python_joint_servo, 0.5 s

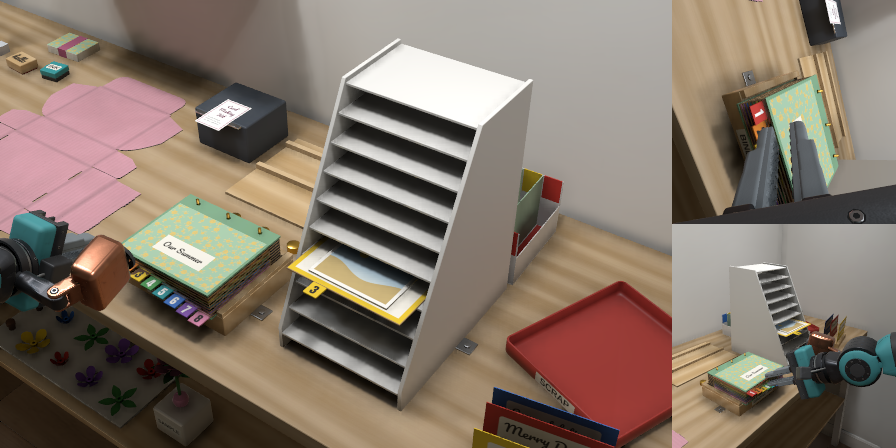R joints -1 -18 132 1 4 97, 643 12 135, 89 2 -46, 46 -13 88, 11. Base. Camera -3 -709 884, 69 37 -62, 46 -89 -2
arm.servo_j([-0.021, -0.307, 2.296, 0.014, 0.061, 1.693])
arm.gripper.move(0.011)
base.move(0.000, 0.000, 0.000)

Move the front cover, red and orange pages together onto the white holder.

arm.servo_j([-0.077, -0.195, 2.506, 0.305, -0.697, 1.380])
